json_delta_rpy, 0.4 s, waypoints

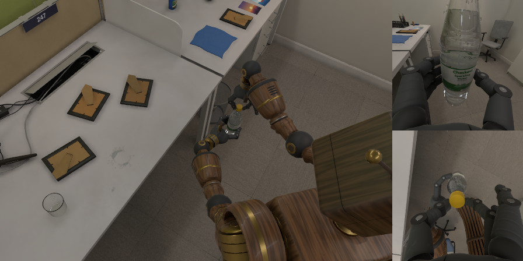R 709 -45 1000, 0 -1 -100, -28 -96 1, 23, tips 0 -22 144, 23 78 146, 0 19 146, -23 78 146. L 710 -42 862, 51 -85 -14, -85 -52 0, 53, tips 0 36 144, 23 -34 147, 0 -34 147, -23 -34 147. Camera -78 470 2086, 53 -22 -82, -25 -96 9

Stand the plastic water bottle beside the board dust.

{"right": {"position": {"x": -0.7, "y": -0.3, "z": 0.5}, "rotation": {"roll": 0.1, "pitch": 0.0, "yaw": -0.8}, "grip": 0.21, "thumb": {"thumb_x": 0.0, "thumb_y": -3.0, "thumb_z": 0.1}, "index": {"index_x": 0.0, "index_y": -0.1, "index_z": 0.1}, "middle": {"middle_x": 0.0, "middle_y": 2.0, "middle_z": 0.2}, "ring": {"ring_x": 0.0, "ring_y": -0.1, "ring_z": 0.1}}, "left": {"position": {"x": -0.5, "y": 0.5, "z": 1.5}, "rotation": {"roll": -0.1, "pitch": -0.2, "yaw": 1.1}, "grip": 0.30, "thumb": {"thumb_x": 0.0, "thumb_y": -29.2, "thumb_z": -8.4}, "index": {"index_x": 0.0, "index_y": 17.2, "index_z": -3.6}, "middle": {"middle_x": 0.0, "middle_y": 17.1, "middle_z": -3.6}, "ring": {"ring_x": 0.0, "ring_y": 17.1, "ring_z": -3.6}}}
